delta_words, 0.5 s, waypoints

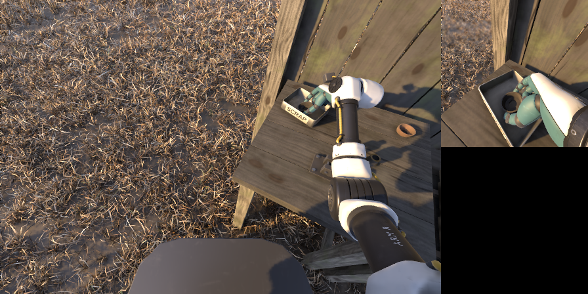R 333 547 562, -43 90 11, 26 1 96, 34, tips 15 13 124, 14 78 126, 7 45 63, -10 43 56, -22 42 51. Base. Camera 577, 0 83 56, 100 0 0

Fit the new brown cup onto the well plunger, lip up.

R right 27 up 62 near 11 cw 6 tipleft 1 open 12t500493500i500511500m500499509r500499505l500497506 B500500500
